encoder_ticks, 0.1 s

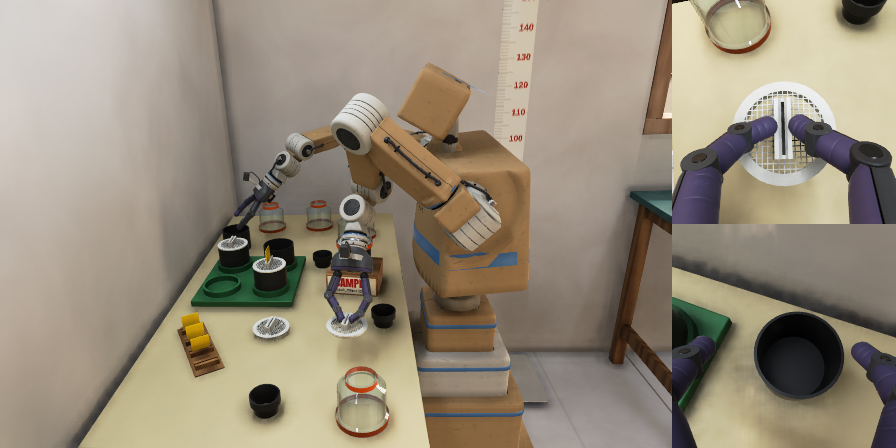R joints 109 36 -110 80 -39 -8 -153, 660 -251 869, 69 22 -69, 30 -95 0, 104, tips 0 -61 146, 0 60 147. L joints 141 -2 -128 137 -72 24 15, 297 310 858, 12 63 -77, 98 -19 0, 7, tips 0 11 145, 0 -13 146. Torso joints 346. Base. Camera 251 1204 1431, 6 -93 -37, -100 -5 -4
3288,2460,793,2953,1607,1958,306,104,0,-61,146,0,60,147,3648,2028,587,3609,1233,2318,2217,7,0,11,145,0,-13,146,346,0,0,2048

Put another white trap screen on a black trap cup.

3265,2447,786,2911,1627,1950,303,105,0,-60,146,0,61,147,3707,1995,621,3613,1248,2277,2097,0,0,0,140,0,5,138,345,0,0,2048
